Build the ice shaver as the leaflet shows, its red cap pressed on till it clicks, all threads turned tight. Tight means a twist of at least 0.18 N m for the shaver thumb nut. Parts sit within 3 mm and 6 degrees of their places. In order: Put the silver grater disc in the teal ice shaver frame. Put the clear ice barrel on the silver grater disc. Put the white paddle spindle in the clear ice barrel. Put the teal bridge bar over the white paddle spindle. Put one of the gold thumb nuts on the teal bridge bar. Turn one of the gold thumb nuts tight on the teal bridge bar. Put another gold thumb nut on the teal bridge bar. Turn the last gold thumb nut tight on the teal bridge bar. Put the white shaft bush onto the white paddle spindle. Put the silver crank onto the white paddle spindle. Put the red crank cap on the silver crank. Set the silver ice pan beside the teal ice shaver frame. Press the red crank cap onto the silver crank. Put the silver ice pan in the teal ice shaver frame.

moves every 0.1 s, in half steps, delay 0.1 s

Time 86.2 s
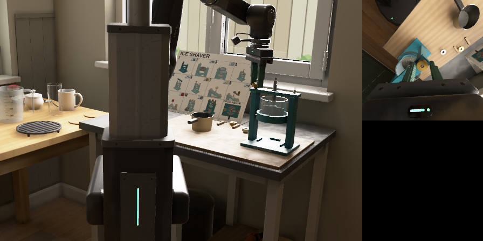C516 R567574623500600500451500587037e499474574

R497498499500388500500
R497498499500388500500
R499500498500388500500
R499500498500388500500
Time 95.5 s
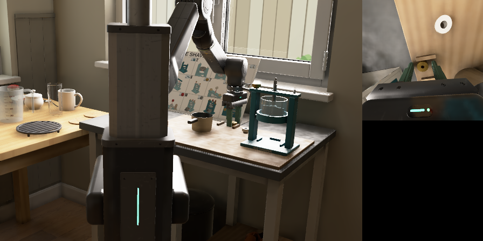C516 R556624676500600500435500424047e510507621

R499498498500500500461
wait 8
R498498496
hold
hold
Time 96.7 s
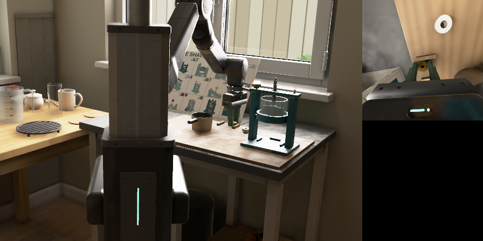C516 R556624676500600500435500424027e510506621

R500472496
R503446492500498500500
R515424472502488499500
R523416451500478500500
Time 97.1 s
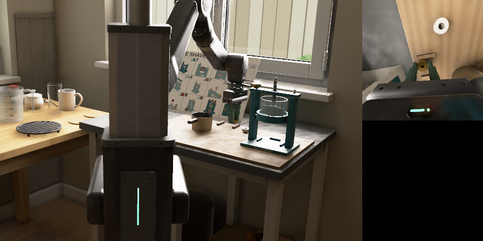C516 R557617675500600500437500423027e509501616

R530416438500472500500
R534420432500470500500
R534422430500468500500
R534422430498468501500
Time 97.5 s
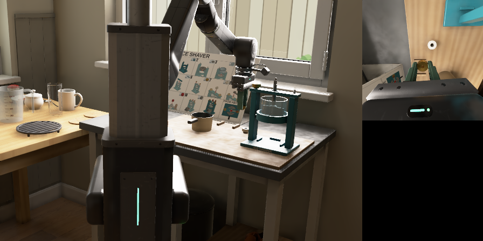C516 R564600661500600501454501411027e509491603

R534422430498470501500
R535422429500470500500
R535422429500468500500
R535422429500468500500
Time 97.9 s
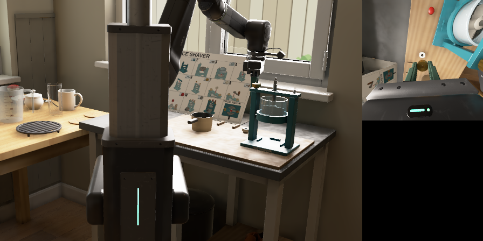C516 R572583647500600500476500403027e508484591

R535424429500468500500
R535426427499470498500
R536430425499470498500
R539438421500472500500
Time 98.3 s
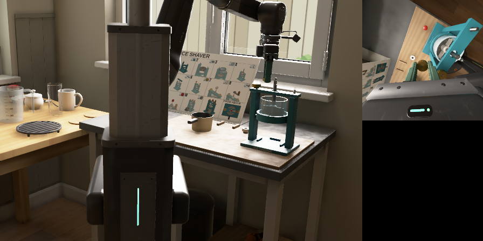C516 R580567631500600500499500400027e507479580

R545454414500476500500
R547472409500482500500
R544502408498490501500
R541530416
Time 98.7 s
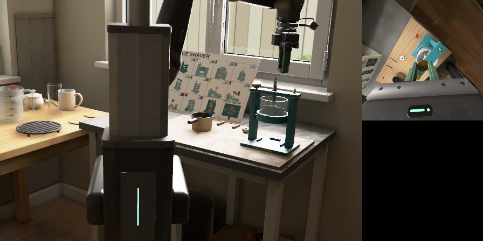C516 R590559613500600501516501401027e510478573

R527544445
R512542476
R500524494
R497508499
